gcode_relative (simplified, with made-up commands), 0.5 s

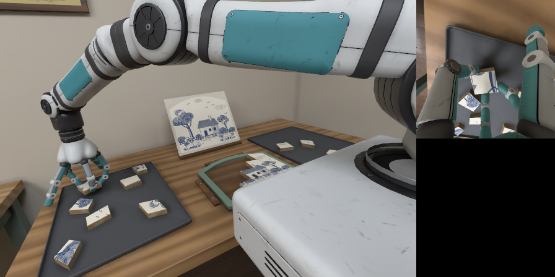R 640 451 34, 0 0 -100, -57 -82 0, 52, tips 0 -34 146, 102 -33 138, 19 26 146, -20 28 146, -104 -34 136. Base. Camera -8 317 341, 86 -38 -34, -43 -90 -9

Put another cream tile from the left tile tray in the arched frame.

G91 G1 X-19.0 Y-36.8 Z36.3 A0.0 B0.0 C13.9 S36.6
M100 (index) -3.5 1.0 2.1
M100 (little) 9.9 2.9 5.6
